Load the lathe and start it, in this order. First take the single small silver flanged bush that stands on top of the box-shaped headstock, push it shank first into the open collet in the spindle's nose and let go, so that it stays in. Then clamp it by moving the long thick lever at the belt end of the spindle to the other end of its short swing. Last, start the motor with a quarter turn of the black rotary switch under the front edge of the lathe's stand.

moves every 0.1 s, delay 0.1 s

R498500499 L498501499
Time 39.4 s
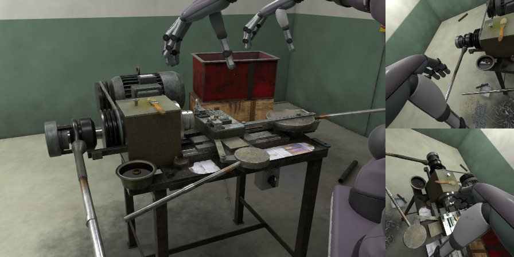C522 R559537510499600500408499538114t515476637i521609641m504609641r487610636l472611618e668514483 L507534437500600500593500462114t515524637i521391641m504391641r487390636l472389618e585512358

R498498499 L498498499
R498492499e500492500 L498492499e500492501
R499483499e500483500 L499483499e500483501
R499474499e500475500 L499474500e499475501
R499467499e498472501 L499468500e498472502
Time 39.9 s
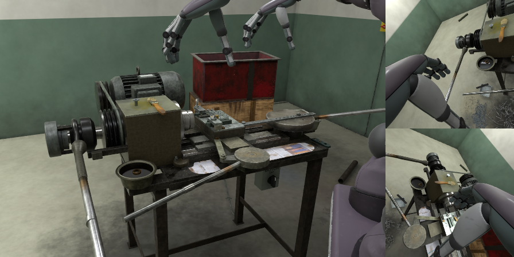C522 R559532510499600500408499538114t515476637i521609641m504609641r487610636l472611618e668511483 L507530437500600500593500462114t515524637i521391641m504391641r487390636l472389618e585508358

R499467499e499471501 L498468499e498472502
R498469499e499472501 L498470499e499472502
R498473499e500472500 L499473499e500472501
R498474499e500472500 L499474499e500472500
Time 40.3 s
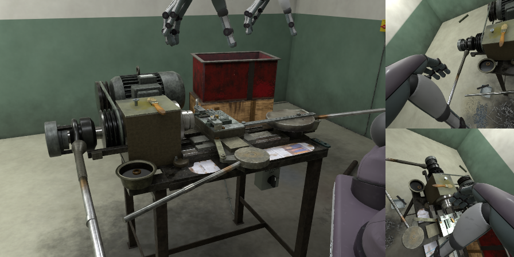C522 R559523509499600500408499538114t515476637i521609641m504609641r487610636l472611618e667501483 L506521437500600500593500462114t515524637i521391641m504391641r487390636l472389618e585499359

R498473499e500472500 L499473499e500472500
R499473499e500472500 L498474499e500472500
R499477499e502473499 L498478499e501472499
Re502479499 L498486499e501479499
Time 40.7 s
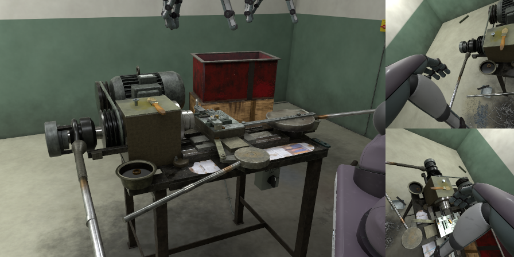C522 R559514509499600500408499538114t515476637i521609641m504609641r487610636l472611618e667492483 L507512437500600500593500462114t515524637i521391641m504391641r487390636l472389618e585490359

hold
R498498500
hold
hold
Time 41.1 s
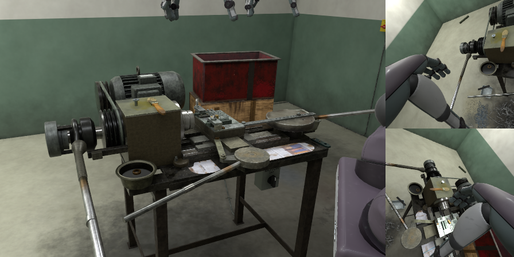C522 R559512509499600500408499538114t515476637i521609641m504609641r487610636l472611618e668490483 L506510437500600500593500462114t515524637i521391641m504391641r487390636l472389618e585487358

hold
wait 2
Li498500500m500514500r500506501l500501500
Li496500500m500548486r500533497l499519507
Li495500500m501566461r502570470l500557501
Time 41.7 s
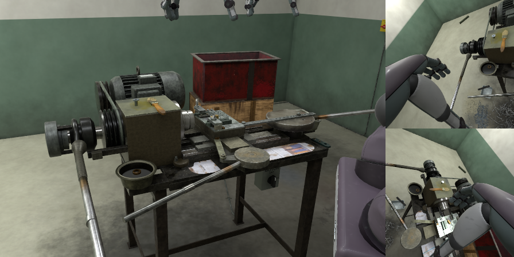C522 R559512510499600500408499538114t515476637i521609641m504609641r487610636l472611618e668490483 L506509437500600500593500462109t515524637i519391641m504411639r487402637l472394620e585487358

Li496500500m502554446r504567442l504577470
Lm502525461r502537443l507555441
Lr501509470l504519448
Lm501502492r501501492l502498474
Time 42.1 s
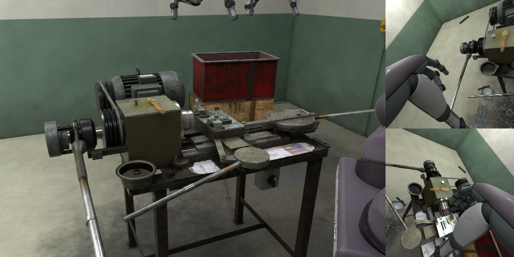C522 R559512510499600500408499538114t515476637i521609641m504609641r487610636l472611618e668490483 L506509437500600500593500462082t515525637i515391641m506464587r491467578l477471578e585487358

Lm500500494r500501495l501499492
R501503501500499499500t500508502i500491500m500491500r500491500l501494503 L496503503501499500500t500492502i500510500m500500495l501500497
R509512507500497498500t500511502i500488500m500488500r500488500l501490503 L491509512504498499500t500489502i500512500r500500496
R517524515501493496500t500511502i500488500m500488500r500488500l500490502 L484516522507496499500t500486502i500512500
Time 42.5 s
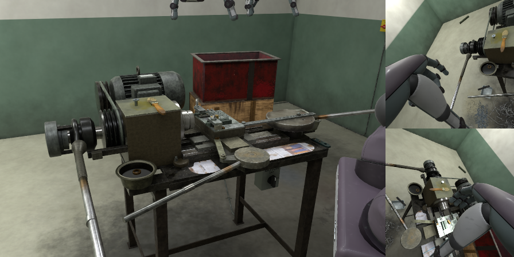C522 R559512510500600500407500538109t515480639i521604641m504604641r488605636l472608620e668490483 L506510438500600501593501463076t515521638i515397641m506465580r491468571l478469563e585487359

R525537522501490494500t500513500i500488500m500488500r500488500l500489500 L478523531509495499500t500488501i500512500
R528548526501487493500t500512500i500488500m500488500r500488500l500490499 L475527537510494499500i500512500
R528556526501486492500t500511500i500488500m500488500r500488500l500490499 L473529540511494499500i500512500
R526562524501485492500t500511500i500488500m500488500r500488500l500489500 L472529540512493499500t500495498i500512500
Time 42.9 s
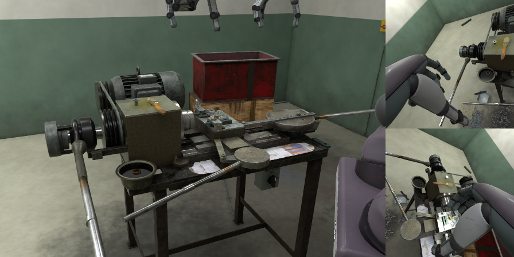C522 R568524517506600501404505527077t515496640i521588641m504588641r488589636l473592621e674492482 L500517448501600510595503468053t515506641i515412641m506465580r491468570l478468563e580487364

R522565522501485492500t500511500i500488500m500488500r500488500l500488500 L472530540513493499500t500491499i500512500
R520567520500485492500t500510500i500488500m500488500r500488500l500488500 L472530540513493498500t500489500i500512500
R518568518500486492500t500507500i500495500m500495500r500495500l500490500 L473530541512493499500t500489500i500512500
R516569517500486493500t500505500i500495500m500495500r500495500l500495500 L473529541512493499500t500491500i500511500
